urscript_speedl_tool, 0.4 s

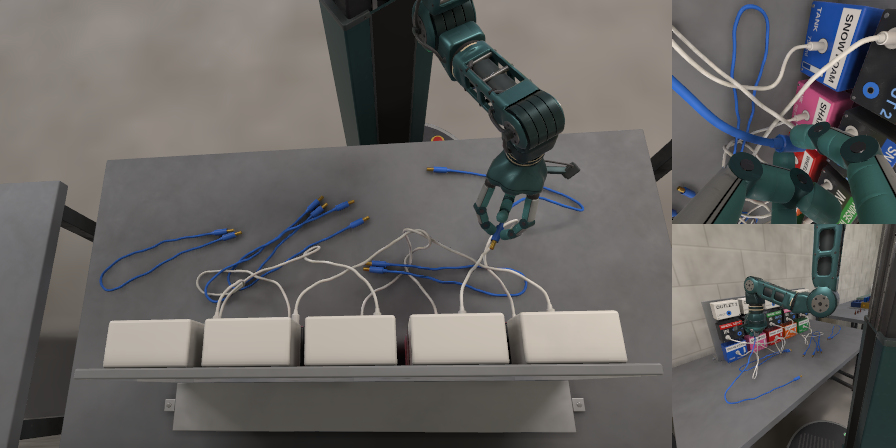R 199 844 274, -16 81 -57, -38 -58 -72, 21, tips 0 29 106, 13 7 153, -10 6 152. Base. Camera 1799, -11 94 32, 99 11 0

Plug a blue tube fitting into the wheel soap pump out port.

speedl(in_tool([0.035, 0.101, 0.102, 0.13, 0.73, -0.37]), a=5)
rq_move(245)
set_thumb([0.000, 0.000, 0.000])
set_index([0.000, 0.000, 0.000])
set_middle([0.000, 0.000, 0.000])
set_base([0.000, 0.000, 0.000])
